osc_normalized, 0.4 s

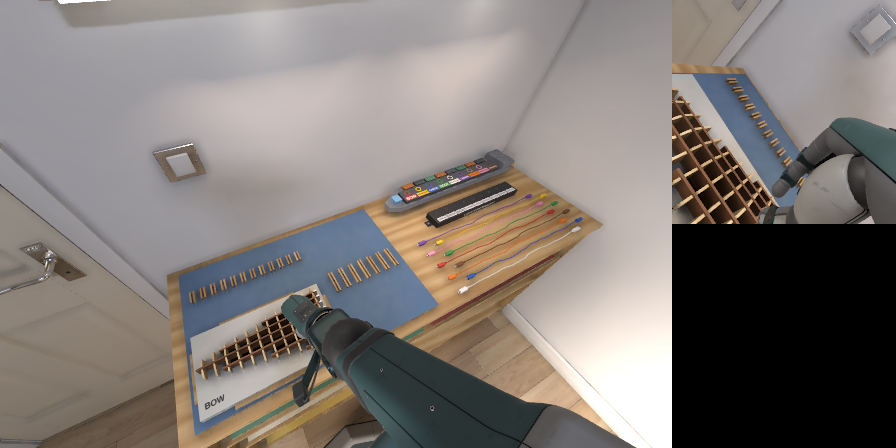R 61 439 1005, 7 12 -99, -6 99 11, 4, tips 15 33 125, 16 61 125, 7 43 74. Base. Head 52 49. Camera -11 234 1562, 41 52 -75, 78 -62 0

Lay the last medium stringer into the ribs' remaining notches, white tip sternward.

[-0.002, -0.045, 0.165, -0.069, -0.219, 0.270, 0.93, 0.000, 0.000, 0.000, 0.000, 0.000, 0.000, 0.000, 0.000, 0.000, 0.000, 0.000, 0.000, 0.000, 0.000]
